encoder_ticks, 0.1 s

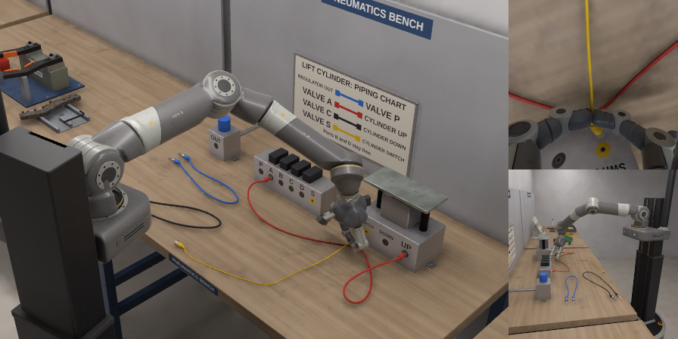R joints 9 79 -51 73 -89 -61 64, 625 -418 40, 16 -5 -99, 56 83 5, 0, tips 0 -14 158, 30 114 165, 0 7 160, -30 114 166. Torso joints 875. Base. Camera -958 -1121 1401, 70 46 -54, 55 -84 0
2154,2949,1466,2877,1038,1352,2775,0,0,-14,158,30,114,165,0,7,160,-30,114,166,875,0,0,2048

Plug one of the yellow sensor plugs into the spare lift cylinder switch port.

2144,2943,1464,2894,1049,1375,2775,0,0,-10,156,30,112,167,0,1,157,-30,112,167,875,0,0,2048
